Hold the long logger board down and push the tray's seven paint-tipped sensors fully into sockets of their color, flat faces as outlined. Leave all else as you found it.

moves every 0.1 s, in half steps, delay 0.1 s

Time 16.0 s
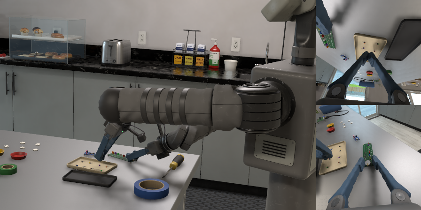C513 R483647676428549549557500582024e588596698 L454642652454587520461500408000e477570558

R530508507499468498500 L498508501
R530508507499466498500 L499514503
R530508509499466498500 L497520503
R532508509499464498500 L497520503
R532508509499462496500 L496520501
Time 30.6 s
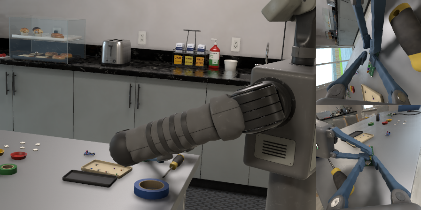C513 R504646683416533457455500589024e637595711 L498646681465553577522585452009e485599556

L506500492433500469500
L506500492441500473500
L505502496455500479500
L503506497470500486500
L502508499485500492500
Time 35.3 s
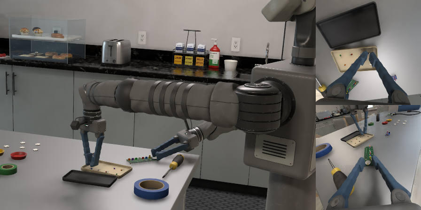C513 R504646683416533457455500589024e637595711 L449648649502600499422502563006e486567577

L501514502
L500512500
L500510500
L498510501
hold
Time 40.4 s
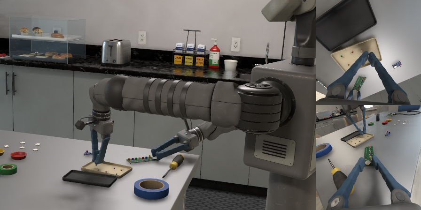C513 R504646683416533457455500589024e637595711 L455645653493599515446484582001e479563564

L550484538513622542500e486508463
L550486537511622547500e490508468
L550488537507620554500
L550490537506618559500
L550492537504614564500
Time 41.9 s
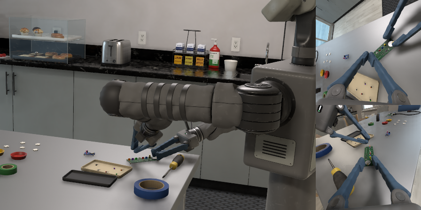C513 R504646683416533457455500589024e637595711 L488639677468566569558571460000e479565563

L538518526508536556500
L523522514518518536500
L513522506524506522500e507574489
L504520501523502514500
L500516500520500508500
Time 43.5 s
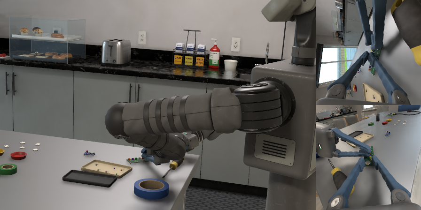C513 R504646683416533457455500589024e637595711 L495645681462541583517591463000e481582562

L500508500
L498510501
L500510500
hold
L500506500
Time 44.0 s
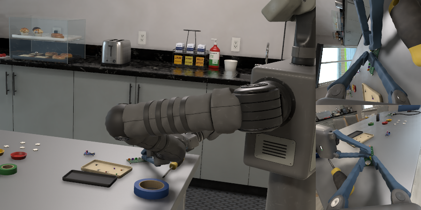C513 R504646683416533457455500589024e637595711 L495646680462541583517591463000e481583562

hold
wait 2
L498504501500500500510
L498504501500500500504
L498502501493500498500
L498498501480500492500
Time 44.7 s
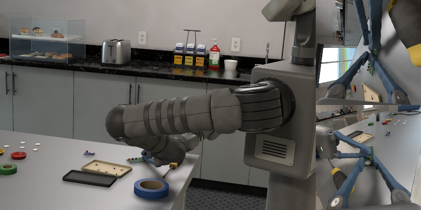C513 R504646683416533457455500589024e637595711 L495647680462540583517591463002e481583562

L499500498463500483500
L502506493446500475500e507370554
R503516501 L504502492438500472500
L503502491436498470500
L504500492443498474500e539396561
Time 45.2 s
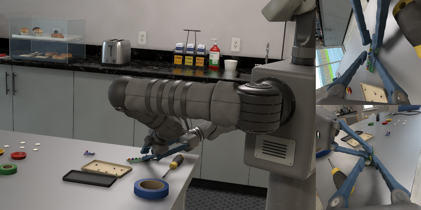C513 R504646683416533457455500589024e637595711 L495647679471572563530569434010e483559573

L503500497455498479500e531444543
L506504498470500485500e519482525
L504508499
L502510499
L500512500
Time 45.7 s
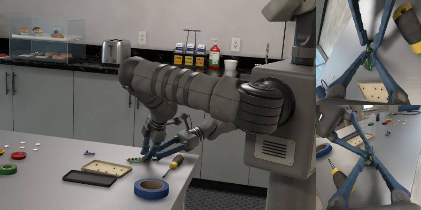C513 R504646683416533457455500589024e637595711 L496647679479586546536550422010e487552578

L500512500
hold
hold
L499496498500500500503
L499482498
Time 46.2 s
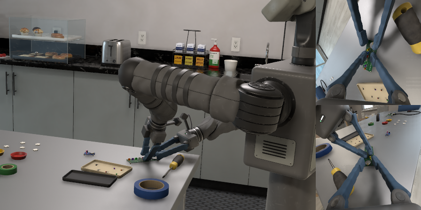C513 R504646683416533457455500589024e637595711 L496648679479586546536550421010e488552579

L491468490499496496500
L479460481497488490500
R503512501 L454464456493462477503
R500506500 L432472434486436463495
R500498500501504497500 L417482419481416454500
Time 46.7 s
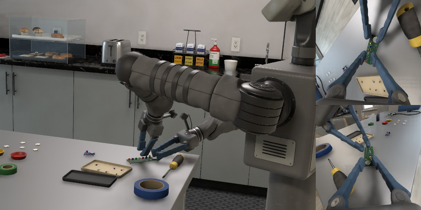C513 R504646683416533457455500589024e637595711 L491642674480589541549545426013e486548575

R497492499501508497500 L414492414478406452500
R490488495500508500500 L416500414475400455500e493488483
R480488492 L416508414473398462500e499492496
R475496487 L413514412471398469500
R474500490 L414520416471402476500e497526503
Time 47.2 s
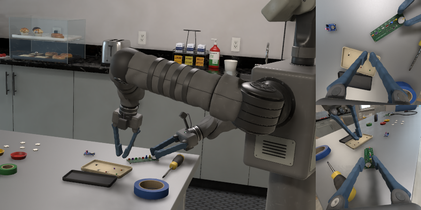C513 R503645682415534461458500591024e637593712 L473641656491598515596513475006e483545569

R480508492 L432524432477426482500e494536502
R490512495 L453524452484456490500
R497516499 L477518474
R503516501 L490508489496494499500
R503514501
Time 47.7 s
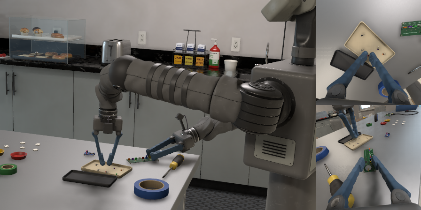C513 R500646680414534461458500591024e633595711 L462645645498600500599502515006e482550569

hold
R503514501
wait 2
L501506497
L502512493501502502500
L503516491500504500500
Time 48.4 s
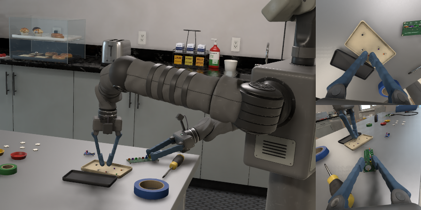C513 R500646680414533460458500591024e634596711 L461645644498600499599502516006e482550569

L505516490500504500500
L504514492
L501514497
L500514500
L500514500
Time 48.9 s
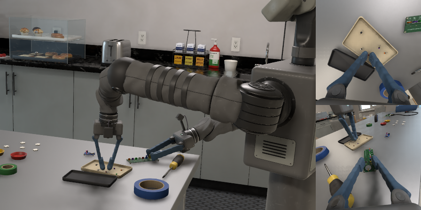C513 R500646680414533460458500591024e634596711 L462648642498600500599502514006e481551567

L500512500
L500512500
L498510501
L499508503
hold
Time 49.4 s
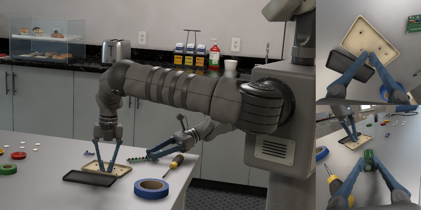C513 R500646680414533460458500591024e634596711 L462650642498600500599502514006e481553568

hold
L500506500500500500494
hold
hold
hold
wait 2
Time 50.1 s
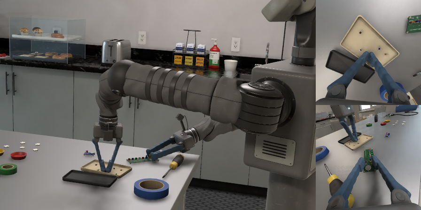C513 R500646680414533460458500591024e633596711 L462650643498600500599502514000e481553568

L500506500500500500510
hold
L500504500
L500500500
L500492500
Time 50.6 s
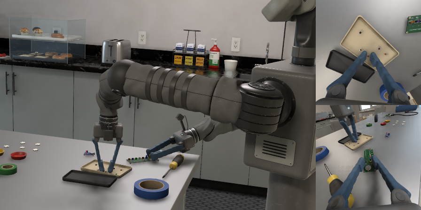C513 R500646680414533460458500591024e633596711 L462650643498600500599502514015e481553568

L501484502500500500492
L497474509
L496470514
L496476514
hold
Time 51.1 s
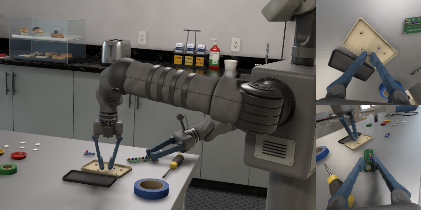C513 R500646680414533460458500591024e634596711 L462647644498600500599502514005e481551568

hold
hold
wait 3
L501506497500502500500
L500510494
L501514491
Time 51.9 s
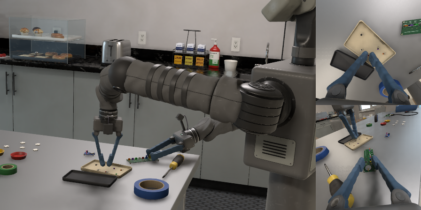C513 R500646680414533460458500591024e634596711 L462645644498600500599502513005e482551569

L499514492500502500500
L500516494
L501516496
L499516498
L500514500
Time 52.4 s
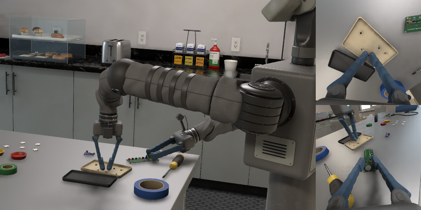C513 R500646680414533460458500591024e634596711 L462649643498600500599502512005e481552567

L498512501
L500510500
L500508500
L501508502
hold
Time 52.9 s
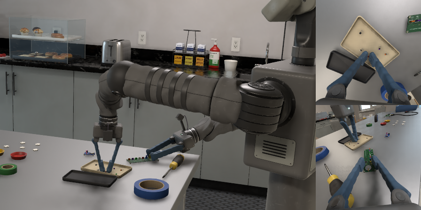C513 R500646680414533460458500591024e634596711 L462651643498600500599502512005e481554567

hold
R503514501 L500506500500500500495
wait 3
L498506501
hold
hold
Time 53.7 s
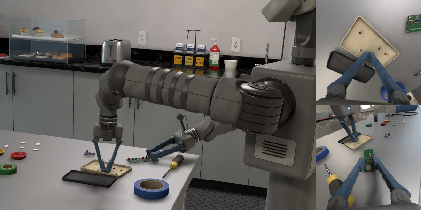C513 R500646680414533460458500591024e633596711 L462650643498600500599502512000e481554567

hold
L500506500500500500510
hold
L500504500
L500500500
L500492500
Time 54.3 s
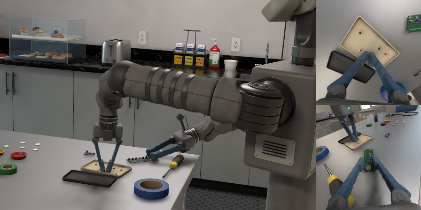C513 R500646680414533460458500591024e634596711 L462650643497600500599503512015e481554567

L501484502499500498492
L499474509e504482507
L497470516
L498476513
hold
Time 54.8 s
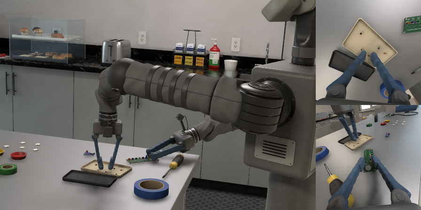C513 R500646680414533460458500591024e634596711 L462647644498600500599502512011e481551568

hold
hold
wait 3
L499506498
L500510494
L501514491
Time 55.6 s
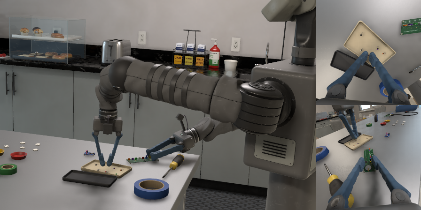C513 R500646680414533460458500591024e634596711 L462645644498600500599502512005e482551569

L501516489
L500516494
L499516496
L500514500
L500514500
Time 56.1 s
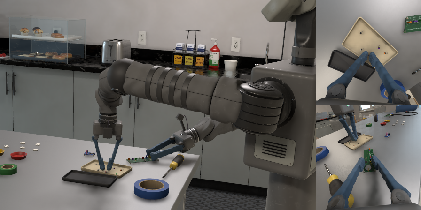C513 R500646680414533460458500591024e634596711 L462649643498600500599502512005e481552568

L500512500
L500512500
L498510501
L499508503
hold
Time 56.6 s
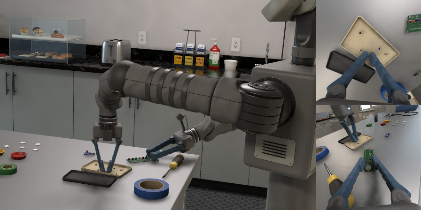C513 R500646680414533460458500591024e634596711 L462651643498600500599502512005e481554568

hold
L500506500
hold
hold
L500506500501500502495
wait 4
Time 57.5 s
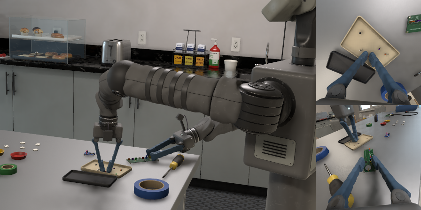C513 R500646680414533460458500591024e633596711 L462651643498600500599502512001e481553568

hold
hold
hold
L500496500
L500484500
L500482500
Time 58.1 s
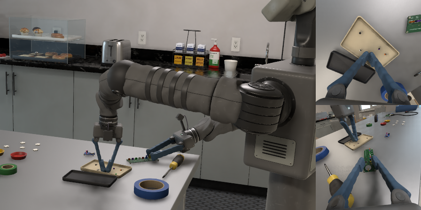C513 R500646680414533460458500591024e634596711 L462650643497600500599502512000e481553568

hold
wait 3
R500500500500500500500
hold
hold
hold
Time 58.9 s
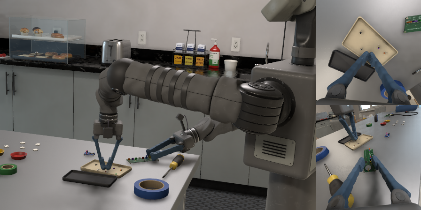C513 R500646680414533460458500591024e634596711 L462648643498600500599502512000e481552567

hold
L500492506500500500510
L500484513500500500508
L498484513
L499490509
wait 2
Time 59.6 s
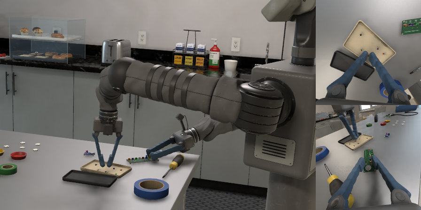C513 R500646680414533460458500591024e634596711 L462646645498600500599502512006e482551569

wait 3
L500506494501502496500
L501512491499502492500
L499518492
L501518496
L499516498
